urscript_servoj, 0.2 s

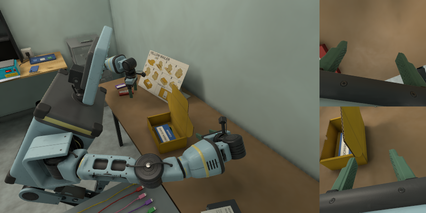R joints 127 24 -74 34 137 -95 -83, 684 -165 164, -14 86 -49, 99 17 1, 60. L joints 143 85 -90 130 101 -101 25, 380 387 96, 1 -1 -100, -36 -93 0, 90. Torso joints 243. Base. Camera 386 -755 783, 12 80 -59, 98 -17 -3
servoj([2.2097, 0.4166, -1.2829, 0.5848, 2.3910, -1.6592, -1.4504]) # right
rq_move(117) # right
servoj([2.5008, 1.4883, -1.5704, 2.2632, 1.7688, -1.7611, 0.4306]) # left
rq_move(46) # left
set_torso([0.243])
set_base([0.000, 0.000, 0.0000])

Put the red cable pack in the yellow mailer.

servoj([2.4674, 1.6707, -1.5482, 2.2404, 1.7195, -1.7956, 0.3878]) # left
set_base([0.000, 0.000, -0.0003])
